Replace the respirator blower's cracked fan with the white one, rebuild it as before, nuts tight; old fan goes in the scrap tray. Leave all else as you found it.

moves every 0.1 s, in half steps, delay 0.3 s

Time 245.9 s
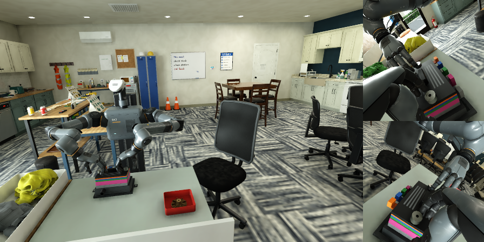C516 R373639489504599510599495512051t517513624i527581624m506581624r484581621e291598545 L417640495494600508599505512052t517487623i527419625m506419625r484419621e488599567

L485514427508498501500
L489534454
L493556480
R504500502 L499570493e483520493
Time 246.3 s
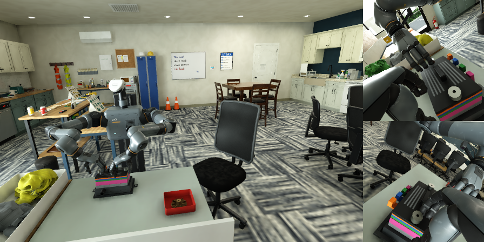C516 R372639489504599510599495512051t517513624i527581624m506581624r484581621e290598545 L413639481493599513599505513052t517487623i527419625m506419625r484419621e473598556

L502572496500500500500
L498570499
L496564500
R497498501 L497548503
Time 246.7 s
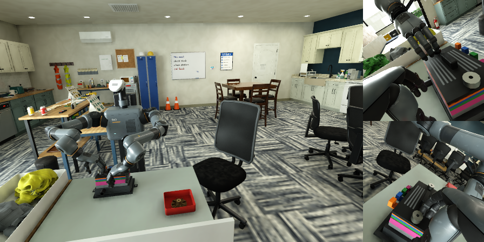C516 R373639489504599510599495512051t517513624i527581624m506581624r484581621e290598545 L411650474493599515599505513052t517487623i527419625m506419625r484419621e462601552

L500532506
L501516509
L499504513
L497500512
